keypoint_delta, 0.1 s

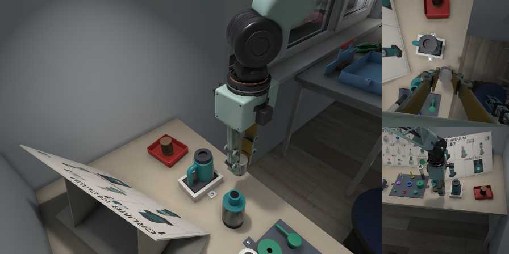R 98 490 427, -1 100 0, 76 1 64, 39. Camera 608, -5 64 77, 100 8 0

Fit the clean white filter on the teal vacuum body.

R491447501521500499483499504
